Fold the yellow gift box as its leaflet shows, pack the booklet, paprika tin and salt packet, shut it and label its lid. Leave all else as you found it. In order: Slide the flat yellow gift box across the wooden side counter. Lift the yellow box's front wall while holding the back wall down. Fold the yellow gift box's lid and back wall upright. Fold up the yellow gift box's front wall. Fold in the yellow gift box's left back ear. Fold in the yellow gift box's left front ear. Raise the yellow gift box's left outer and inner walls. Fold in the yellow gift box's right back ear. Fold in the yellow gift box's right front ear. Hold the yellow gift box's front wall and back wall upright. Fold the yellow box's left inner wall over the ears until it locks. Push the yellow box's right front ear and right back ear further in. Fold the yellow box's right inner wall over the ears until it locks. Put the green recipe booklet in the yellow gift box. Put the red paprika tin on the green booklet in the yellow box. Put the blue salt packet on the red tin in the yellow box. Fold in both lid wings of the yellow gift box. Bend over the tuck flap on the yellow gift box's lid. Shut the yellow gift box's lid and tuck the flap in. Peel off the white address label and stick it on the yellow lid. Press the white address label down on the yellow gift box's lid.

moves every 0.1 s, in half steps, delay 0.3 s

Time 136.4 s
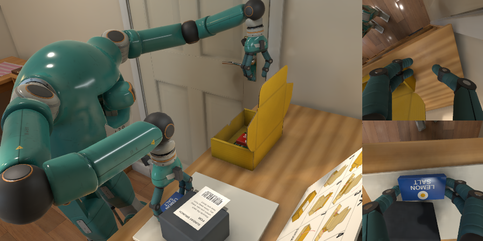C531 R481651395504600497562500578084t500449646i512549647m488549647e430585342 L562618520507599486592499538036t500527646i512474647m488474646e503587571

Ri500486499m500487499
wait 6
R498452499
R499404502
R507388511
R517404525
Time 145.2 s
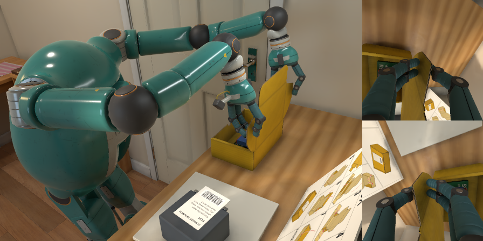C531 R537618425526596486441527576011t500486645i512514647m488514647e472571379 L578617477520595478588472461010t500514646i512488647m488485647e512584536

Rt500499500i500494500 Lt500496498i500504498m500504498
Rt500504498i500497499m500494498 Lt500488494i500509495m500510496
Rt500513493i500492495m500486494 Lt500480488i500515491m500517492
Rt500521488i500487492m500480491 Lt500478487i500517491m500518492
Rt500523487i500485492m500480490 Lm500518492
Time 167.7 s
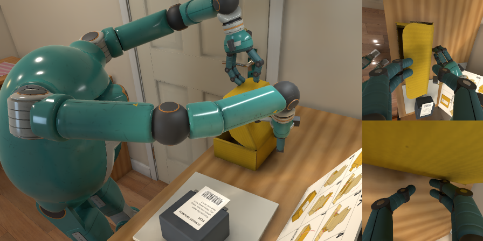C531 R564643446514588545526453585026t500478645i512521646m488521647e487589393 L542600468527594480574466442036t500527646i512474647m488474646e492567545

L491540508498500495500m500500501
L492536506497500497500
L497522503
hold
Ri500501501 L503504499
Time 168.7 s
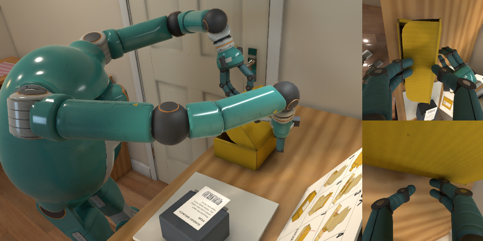C531 R564643446514589544526453585027t500478645i512521647m488521647e487589393 L538611471531592475572461443035t500526645i512474647m488473647e491573553

L512532489501502498500m500503500
L506534494496502494500t500500501
L500536500491500489500t500499500
L494536504488500485500i500501500
L494534506488500485500
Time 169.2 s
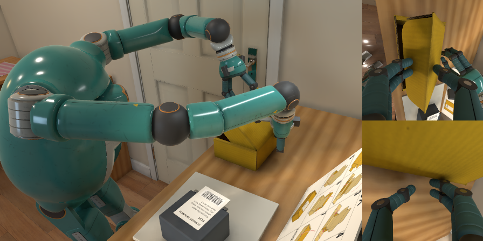C531 R564643446514589544526453585027t500478645i512521647m488521647e487589393 L540620469532591475571459443038t500529646i512473647m488473647e492578552

Ri500501500 L497522503493500489500
hold
L503502499498500499500t500499500
Ri500501500 Li500502500
hold
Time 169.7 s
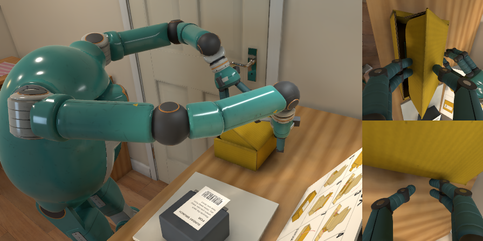C531 R564643446514589544526453585026t500478645i512520647m488521647e487589393 L539626470540586468567449446037t500528646i512473647m488474647e489583559

L502510501
Ri500502500 L499520502
L499524502502500501500t500499499m500502499
L499524504
L496520507504498506500
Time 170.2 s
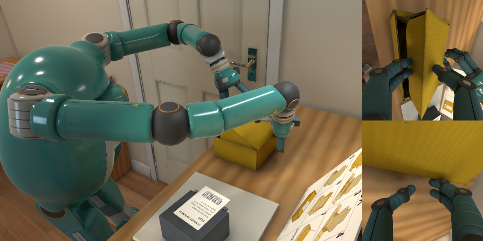C531 R564643446514589544526453585026t500478645i512520647m488521647e487589393 L539628470540586468567449446037t500528646i512473647m488474647e489584560

Ri500502500 L490512509509498511500t500501500i500501499m500501499
L490508511515500518500t500510500i500492499m500491499
L490512511519500524500t500510500i500490499m500490500
L489516509519500525500t500510500
L489518507516500522500t500506500i500495500
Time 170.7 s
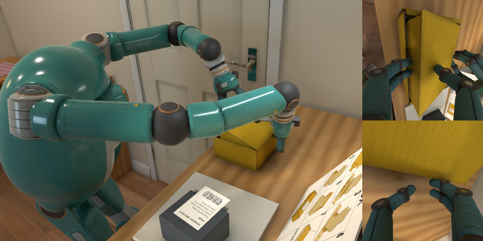C531 R564643446514589544526453585027t500478645i512521646m488521647e487589393 L536632472533591474571458443043t500532645i512472647m488472646e490584558

L491520508515500518500i500499500
L491524508514500515500
Ri500501501 L494518506509500511500t500499500
L494510504t500497500
Ri500499500 L494504504t500495500
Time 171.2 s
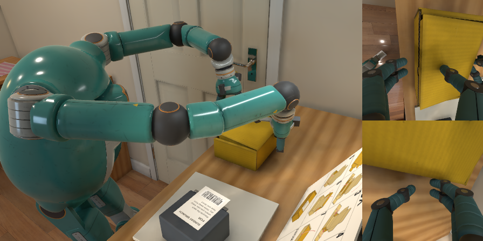C531 R564643446514589544526453585027t500478645i512522646m488521647e487589393 L533637475516598488576480439064t500544645i512463646m488463646e493583550

Lt500494500
Lt500493500
Lt500492500
Lt500492500
Rt500501500i500499500m500498500 Lt500495500i500501500m500502500
R499468485t500509500i500490500m500495500 L502480494496490505500t500490500i500510500m500510500
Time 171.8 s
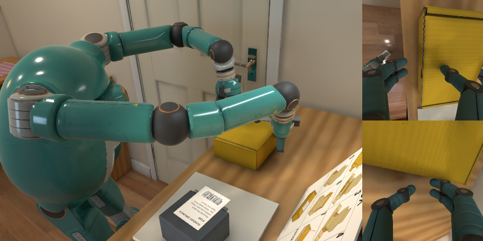C531 R564643446514589544526453585027t500478645i512521646m488521647e487589393 L533637475514598489577482439062t500542645i512463646m488463646e493583550

R493424464498500499500t500510500e493452464 L503448480490478509500t500488500i500512500m500512500
R471410442494498498500t500504500i500495500m500495500e480440428 L507438462483464513500t500488500i500512500m500512500
R442430429491494497500t500504500i500496500m500494500e466450397 L506454451478454520500t500498500i500501500m500501500
R425454422489494496500e454462387 L506474447478448526500t500491498i500506499m500507499
R419456421489494496500t500504499i500497499m500498499 L506478445478448526500t500496500i500504500m500504500
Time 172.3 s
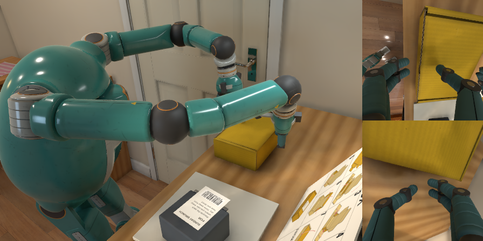C531 R563632441514589543525454585013t500485645i512514647m488517647e485580384 L533630472511598485584483449042t500531645i512471646m488471647e493580547

R417456423488492498500t500501500i500499500m500498500 L504482444480448527500t500492498i500507499m500507499
R417460423488492498500t500504499i500497499m500496499 L502490446481448530500t500501501i500500501m500500501e507506467
R416466418488494498500t500508497i500493498m500492498 L501494443481450531500t500497500i500502500m500503500e505508468
R417472416488494498500t500500501i500500501m500499500 L499500442482450534500t500502501i500499500m500499500e505514468
R415478414488492498500i500502501 L495502441485452537500
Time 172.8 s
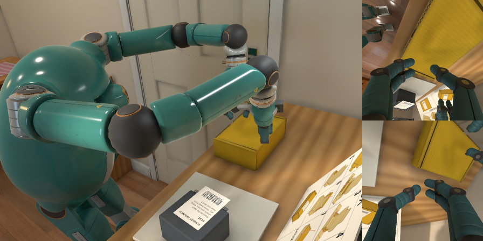C531 R542619420516593534518464591007t500488645i512511646m488512646e469571357 L534623457497595468600502497026t500522644i512478646m488479646e496582537

R415490414489492501500t500495502 L495508441487452538500m500499500
R416492412489492501500 L495506441487454538500
R417494410488492498500 L495506441488454540500
R418496413488494498500 L495508441489456543500
R418494413490494499500 L493508440491458545500
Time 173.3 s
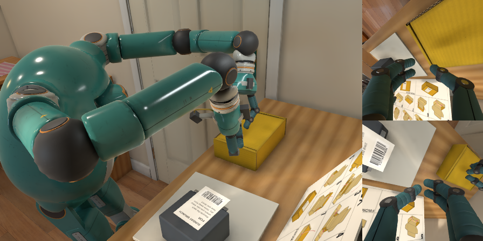C531 R518613397517595524511474596005t500489646i512511647m488510646e445565338 L532623440484585450584538538028t500523645i512478646m488478646e496587528

R419494411490492499500 L493508440493460546500
R418496413489492501500 L495506441494460547500
R442498440491496501500 L497504459495472532500
R476498477 L499502485497490514500
hold
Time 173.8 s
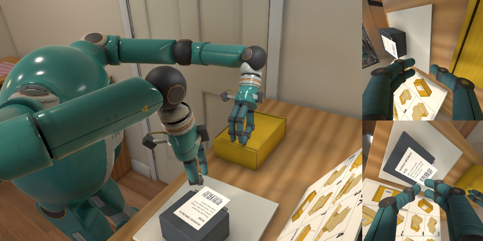C531 R495611372519597515504484599006t500488646i512511647m488511646e415559331 L530624424472571435539570560028t500523645i512478646m488478646e495593515

hold
L500500500
hold
L498500499
L498500499e502494505
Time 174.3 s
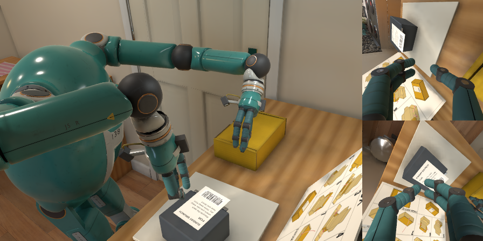C531 R490611367518598512503487599006t500488646i512511647m488511646e411558331 L530625420470567432526574561028t500523645i512478646m488478646e495594514

Le502492505
hold
hold
hold
B500501498
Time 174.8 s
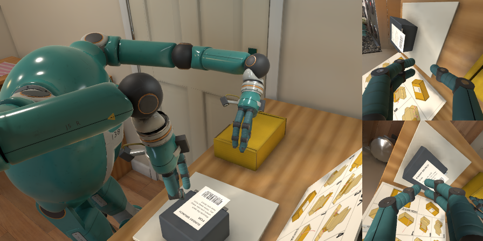C531 R490611367518598512503487599006t500488646i512511647m488511646e411559331 L530624420470567432526574561028t500523645i512478646m488478646e495592514

B502504489
R500500500 B505510473
B508517457
B511522444
B512524437
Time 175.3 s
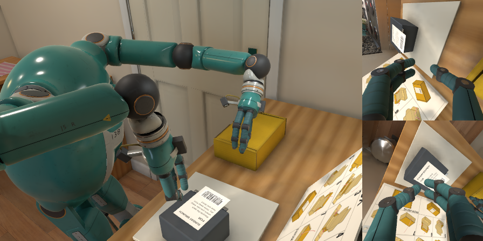C531 R487611365519598512507487599006t500488646i512511647m488511646e407559332 L529624417468567433529574560028t500523645i512478646m488478646e498593512

B513525433
B512525435
B511522441
B509518452
B506513466
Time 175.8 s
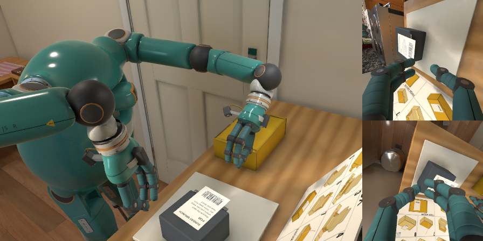C531 R469611360521598507530487594006t500488646i512511647m488511646e383558347 L522625400453567443542574552028t500523645i512478646m488478646e514592500

B503506483
hold
hold
hold
hold
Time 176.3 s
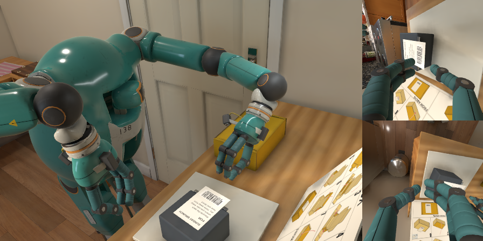C531 R460611359521598505540487591006t500488646i512511647m488511646e373559355 L517625393447567448548574547028t500523645i512478646m488478646e520592493

L500502500
L489518496
L478534490500498500500
L477536488
L477528486500498500500
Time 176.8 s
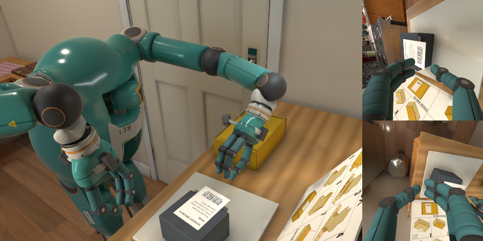C531 R460611359521598505540487591006t500488646i512511647m488511646e373559355 L516626393447567448547574547028t500523645i512478646m488478646e520593493

L478516484
L481506483
L485502482
L485504482
L489502488
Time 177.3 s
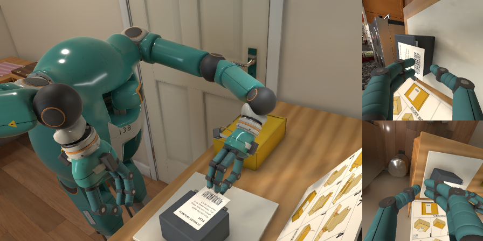C531 R460611359521598505540487591006t500488646i512511647m488511646e373559355 L510632389448567447547574548028t500523645i512478646m488478646e518598492

hold
hold
Lt500496500i500503500m500504500
hold
Lt500496500i500504500m500505500
Lt500496500i500504500m500505500
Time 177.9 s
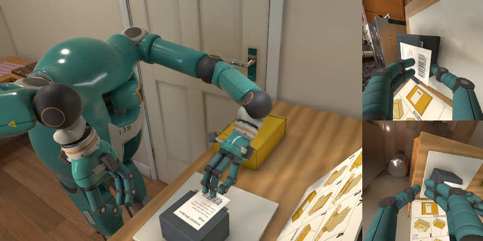C531 R460611359521598505540487591006t500488646i512511647m488511646e373559355 L508633387448567447547574548027t500523645i512478646m488479646e517598489

Lt500496500m500504500
Lt500496500i500504500m500505500
Lt500496500m500505500
Lt500496500i500504500m500505500
Lt500496500m500505500
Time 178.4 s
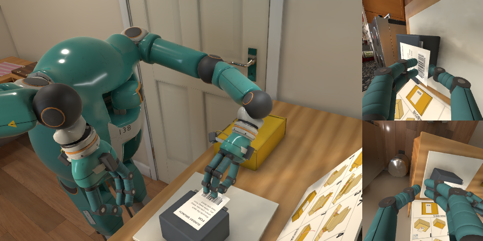C531 R460611359521598505540487591006t500488646i512511647m488511646e373559355 L508633387448567447547574548015t500516645i512483646m488485646e517598489

Lt500496500i500504500m500505500
Lt500496500m500505500
Lt500496500i500504501m500505500
Lt500501500m500500499
Lt500501500i500504500m500500499
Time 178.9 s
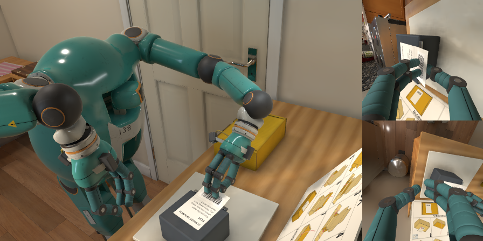C531 R460611359521598505540487591006t500488646i512511647m488511646e373559355 L508633387448567447547574548004t500511645i512488646m488491647e517598489

Li500505500
Lt500498499i500501499m500502499
Lt500494498i500503499m500505499
Lt500490496i500506497m500507497
Lt500489495i500508496m500509496
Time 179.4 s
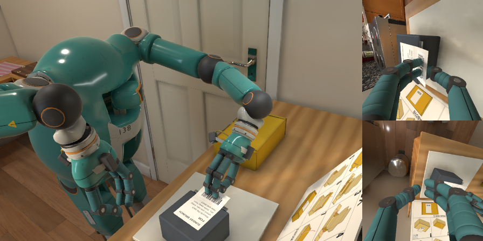C531 R460611359521598505540487591006t500488646i512511647m488511646e373559355 L508633387448567447547574548003t500512646i512492647m488491647e517598489

Lt500491496
Li500509496
hold
Li500508497
hold
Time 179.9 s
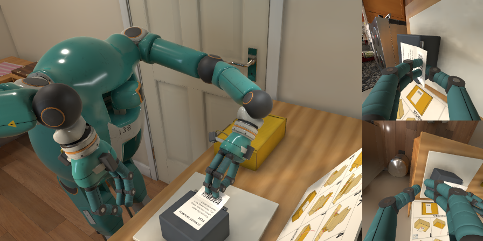C531 R460611359521598505540487591006t500488646i512511647m488511646e373559355 L508633387448567447547575548000t500509644i512492646m488492646e517598489

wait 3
Lm500509497
hold
hold
L500494500
L500484500
L497474497
L496468494
L494464492
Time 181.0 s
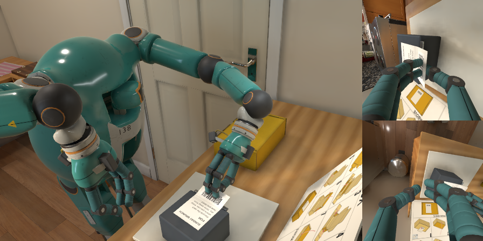C531 R460611359521598505540487591006t500488646i512511647m488511646e373559355 L508632386448567447547575548000t500508644i512493646m488493646e517597489

L491464489
L488456485e497468490
L484446484500498500500e496462488
L486434485e492460487
L491428490500498500500e493456489
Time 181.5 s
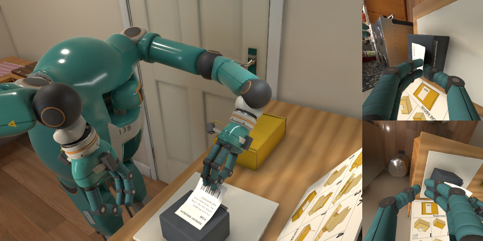C531 R460611359521598505540487591006t500488646i512511647m488511646e374559355 L506623384448567447547574548000t500508644i512494646m488495646e517591487

L506442515508488501500
R504502506 L524460540515476499500
R527504533 L534480556520466498500
R551508562502498501500 L534498562523458500500
R559510575503498503500 L535506565524456498500
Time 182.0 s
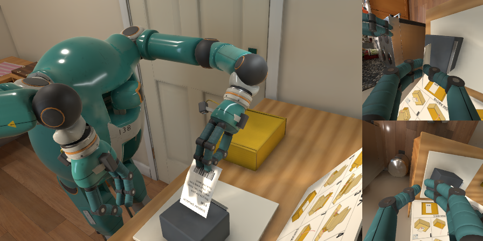C531 R460611359521598505540487591006t500488646i512511647m488511646e374559355 L505606384452569447543572554000t500508644i512494646m488495646e519580490

R561510576 L535504563522456497500
R561510576504500501500 L535504565520454498500e518460563
R559512575 L536504567518454498500
R559512575502498501500e593510500 L535504569515452494500
R559512575504498501500 L536504567513452494500
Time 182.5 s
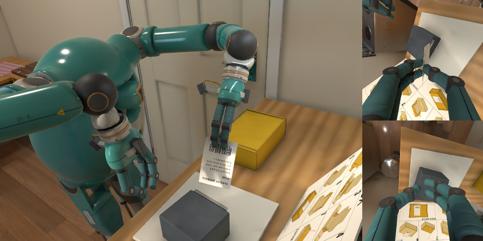C531 R474614376520598506539486591006t500488646i512511647m488511646e395563349 L515606401475581447517557580000t500508644i512494646m488495646e527571508

R559510575 L536504567510452495500
R559510575502500501500 L536504567506452494500e499468559
R559512573502498501500 L537506570504452493500e497468558
R561512576504498501500 L537504572501454492500
R559514575 L537508570499454489500m500508496
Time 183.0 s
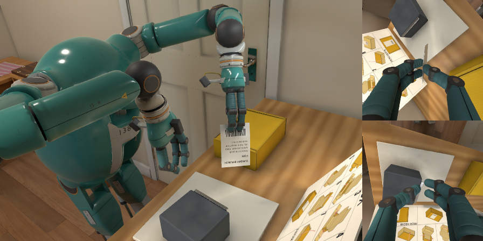C531 R491617397518598509539484591006t500488646i512511647m488511646e421567351 L526607420502588452481548586000t500508644i512494646m488495646e529562525

R559508573502498501500 L537504570498454489500
R559510573502498501500e578504550 L535506569493456489500
R559512575502500501500e575502553 L535506569491458489500
R559512575502500501500e571506558 L537508570489460488500
R554514569504498501500e563510556 L535510565489464488500
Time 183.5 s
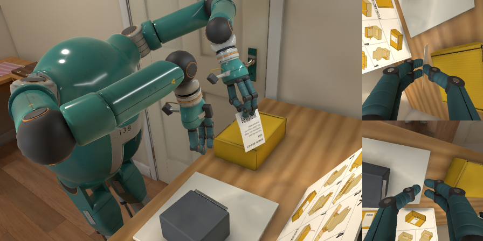C531 R507620417516598512538483591006t500488646i512511647m488511646e445569362 L537609440530586458450552570000t500508644i512494646m488495646e527558541

R534504541e534502535 L521500539492478493500
R511504512 L506502515
hold
L499502497501500498500
R500500500
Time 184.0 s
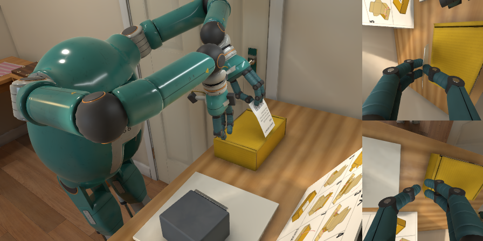C531 R520622433515598514537481591006t500488646i512511647m488511646e458570374 L545611455548579462437561548000t500508644i512494646m488495646e526558551

hold
hold
hold
R498498499
hold
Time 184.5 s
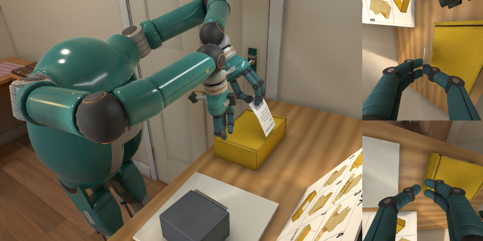C531 R520622433515598514537481591006t500488646i512511647m488511646e458571373 L545611455549579462438562548000t500508644i512494646m488495646e526559551

hold
hold
R526500509513510498500 L490518505500506500500
R553500518528520499500 L479534512500512500500
R564502522534522501500 L475538519
R564502524534522499500 L473532523t500494498
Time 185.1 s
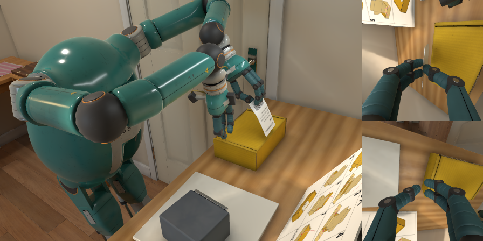C531 R521622433516598515538480590006t500488646i512511647m488511646e458571374 L545611454549578462438562549000t500508644i512494646m488495646e526559552

R561504525532520500500 L473534524
R559508526527516501500 L474536521e499510515
R552518533519510500500 L479542518m500508496e500510506
R546526539511506499500 L482544515i500507497e504520508
R541534541 L485546514e504526506
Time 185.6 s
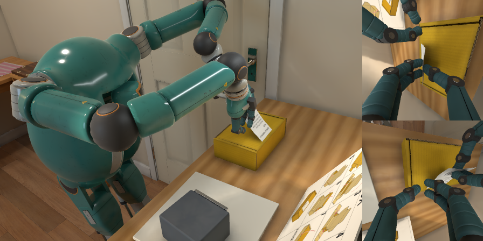C531 R538622440521589541555455571006t500488646i512511647m488511646e464581379 L538621460547578460441562551000t500508644i512494646m488495646e526563556

R537536540 L488542511e505522504
R528530531 L492526506
R517528519
R508520509501500498500
R501522503
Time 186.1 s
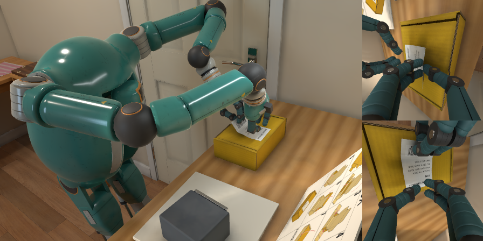C531 R550630450522586546557451565006t500488646i512511647m488511646e471586391 L534632464547579460441562551000t500508645i512494646m488495645e527569557

R500514500
R497506501 L500500500499502502500
R490504509
R482504515t500497501 L500500500500500500500
R477504517
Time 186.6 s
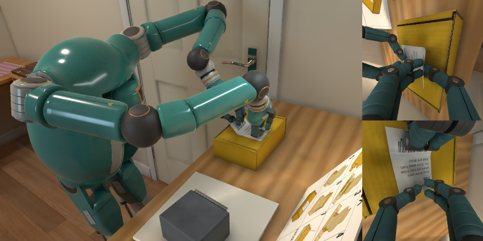C531 R551635452522586546557450565004t500490645i512511647m488511646e472588393 L534633464547579460441562551000t500508645i512494646m488495645e527568558

R477504517t500496502
R485504512t500495502
hold
Rt500494503
hold
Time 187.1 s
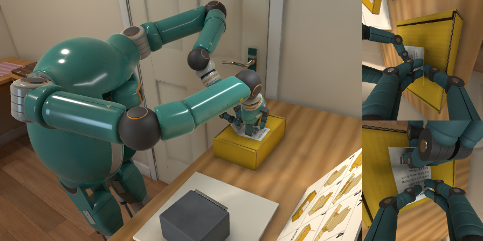C531 R547635456523586546557450565003t500490644i512511647m488511646e471589390 L534633464546579459441562552000t500508645i512494646m488496645e527569558

R497506501t500493503 L500498500t500494498i500505498m500506498
R497510501 L500496500t500498499i500502499m500502499
R497516501t500492503 L499492502t500501500i500499500m500499500
Lt500502500i500498500m500498500
Rt500490504 L497496501t500503499i500496500m500496500
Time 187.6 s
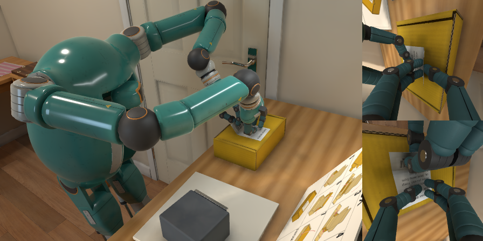C531 R547635456523586546557450565003t500491645i512511647m488511646e471589390 L534633464546579460441562552000t500509645i512494646m488496646e527568558

Rt500489504 L491496508t500503499i500495500m500495500
Rt500488505 L483496513t500505499i500493501m500491501
Rt500487505 L477496517t500504499i500494501
Rt500486505 L476496519t500503499i500495501m500494501
Rt500485505 L476494519t500502498
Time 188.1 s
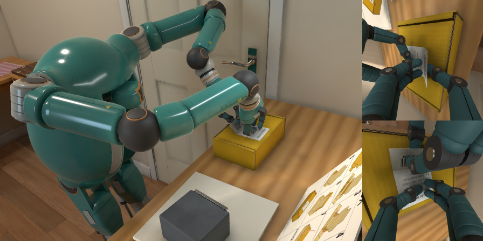C531 R547636457522585547557450565002t500492644i512511647m488511646e471589390 L532632465547579459441562552009t500516646i512489646m488491645e526568559

L477496517t500500498m500498500
Rt500484506 L483496511
Rt500484506 L492496506
Rt500483506 Lt500498499
Lt500497499
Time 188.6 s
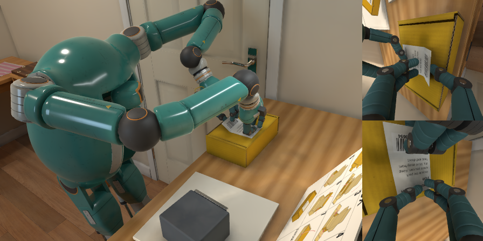C531 R547635457523585547557449565003t500491644i512511647m488511646e471589390 L527632469547578459441562551018t500520645i512485647m488485646e525568561

Rt500482505
R502522494 Lt500497499
R502528494t500482505 L497498501
L494498504504500506500
Rt500480506 L491498508509500511500
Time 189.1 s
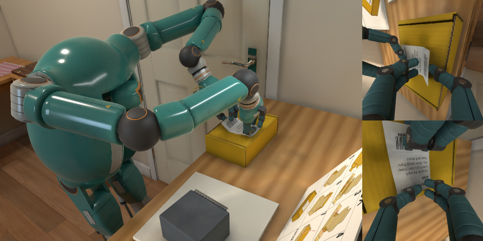C531 R547635457523585547557449565004t500490644i512511647m488511646e471589390 L527632469547579459441562552017t500518645i512485647m488484646e525568561

L490496509511500512500
Rt500479507 L487496513511500512500
Rt500478507 L487494513511500512500t500499500
R501522498 L493496508509500511500
Rt500478507 L497500503506498508500t500500501
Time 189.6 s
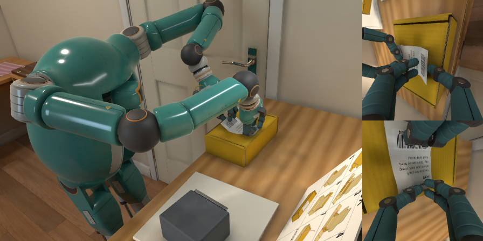C531 R547636456523585547557449565002t500492643i512511647m488511646e471589390 L525632471540585465436553556015t500517645i512485647m488484646e525566561

Rt500477507 L502500501503498503500t500501501
hold
hold
Rt500476507
Rt500476508
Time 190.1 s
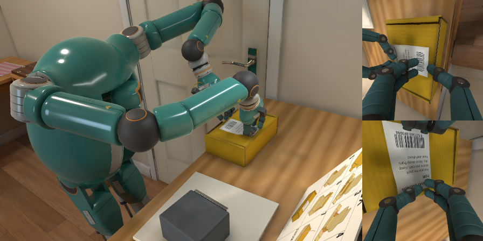C531 R547636457523585547557449565003t500491643i512511647m488511646e471589390 L523631472536588470433547558016t500517646i512485647m488484646e525564560

L504500499
Rt500476508 L506502500
Rt500476507
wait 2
R497516501499496504500e501498503 L532490513499506502500
R494506504499494504500t500475507 L559484526499512508500
